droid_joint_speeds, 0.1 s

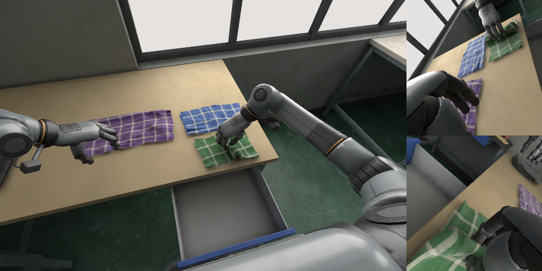R joints 20 51 -24 84 -89 79 97, 500 -214 776, 0 0 -100, -6 100 0, 0, tips 18 44 120, 25 60 124, 6 60 124, -13 56 121. L joints 65 96 -78 132 101 -31 -18, 493 200 892, 2 -4 -100, -49 87 -5, 59, tips 17 -9 124, 27 -85 125, 6 -85 125, -16 -85 121. Torso joints 603. Base. Head -14 52. Camera 143 -19 1352, 59 -15 -80, -24 -97 0

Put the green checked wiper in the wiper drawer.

[0.05, 0.11, 0.08, 0.16, 0.08, 0.08, 0.22, 1.00, 0.000, 0.000, 0.000, 0.000, 0.000, 0.000, 0.000, -0.016, -0.008, 0.000, 0.000, 0.000, 0.00, -0.01, 0.00, -0.01, -0.01, 0.00, 0.01, 0.38, 0.000, 0.000, 0.000, 0.000, 0.000, 0.000, 0.000, 0.000, 0.000, 0.000, 0.000, 0.000, 0.000, 0.000, 0.000, 0.00, 0.00, 0.00]
